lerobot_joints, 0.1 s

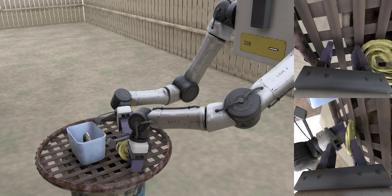R joints 23 11 -5 77 71 -78 17, 581 -150 491, 25 85 -47, -14 -45 -88, 38. L joints 53 -4 -68 48 42 -73 33, 604 -49 428, 16 -5 -99, -28 -96 0, 45. Torso joints 24. Camera 992 780 1052, -44 -82 -38, -88 48 -3
{"right_j1.pos": 22.7, "right_j2.pos": 10.6, "right_j3.pos": -4.6, "right_j4.pos": 76.5, "right_j5.pos": 70.6, "right_j6.pos": -78.1, "right_j7.pos": 17.1, "right_grip.pos": 41, "left_j1.pos": 53.4, "left_j2.pos": -3.8, "left_j3.pos": -68.4, "left_j4.pos": 48.0, "left_j5.pos": 42.3, "left_j6.pos": -73.0, "left_j7.pos": 32.7, "left_grip.pos": 48, "t1.pos": 23.5}

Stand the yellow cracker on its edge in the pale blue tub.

{"right_j1.pos": 22.7, "right_j2.pos": 10.6, "right_j3.pos": -4.6, "right_j4.pos": 76.6, "right_j5.pos": 70.6, "right_j6.pos": -78.1, "right_j7.pos": 17.1, "right_grip.pos": 41, "left_j1.pos": 53.4, "left_j2.pos": -3.8, "left_j3.pos": -68.5, "left_j4.pos": 48.0, "left_j5.pos": 42.3, "left_j6.pos": -73.0, "left_j7.pos": 32.8, "left_grip.pos": 48, "t1.pos": 23.6}
